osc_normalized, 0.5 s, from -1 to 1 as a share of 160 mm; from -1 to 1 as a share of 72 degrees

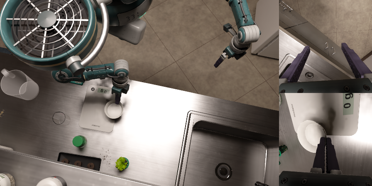R 276 -197 65, 24 -32 -92, -53 75 -40, 3. L 397 295 175, 0 0 -100, 0 100 0, 80. Camera 524 -223 1123, -21 12 -97, 54 84 -1

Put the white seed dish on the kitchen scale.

[-0.273, -0.279, -0.114, 0.001, -0.001, -0.058, 0.88, 0.000, 0.000, 0.000, 0.000, 0.000, 0.000, -1.00]
